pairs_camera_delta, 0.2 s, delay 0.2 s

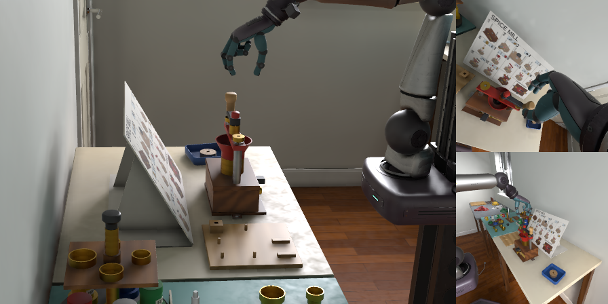R 41 -202 1863, -8 92 39, -99 -3 -13, 45, tips 15 17 125, 24 76 125, 6 77 125, -10 41 65, -21 39 58. Base. Camera 801, 4 -93 -35

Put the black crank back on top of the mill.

position x=+3 y=-5 z=-1 rotation rx=+0.0 ry=+0.1 rz=-0.2 thumb thumb_x=+0 thumb_y=+0 thumb_z=+0 index index_x=+0 index_y=+1 index_z=+0 middle middle_x=+0 middle_y=+0 middle_z=+0 ring ring_x=+0 ring_y=+0 ring_z=+1 little little_x=+0 little_y=+0 little_z=+1 | base forward=+0 left=+0 turn_left=+0.0
